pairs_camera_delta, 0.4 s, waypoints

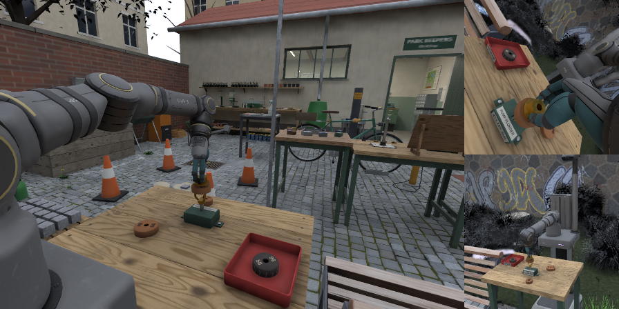R -88 64 637, -3 97 25, -6 25 -97, 23, tips 13 22 104, 18 58 105, 3 57 105. Base. Camera 361, 2 -97 -25

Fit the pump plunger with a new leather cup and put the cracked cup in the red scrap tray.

position x=+1 y=+0 z=-1 rotation rx=+0.2 ry=-11.1 rz=-2.9 grip=+2 thumb thumb_x=+0 thumb_y=-2 thumb_z=+0 index index_x=+0 index_y=+2 index_z=+0 middle middle_x=+0 middle_y=+2 middle_z=+0 | base forward=+0 left=+0 turn_left=+0.0
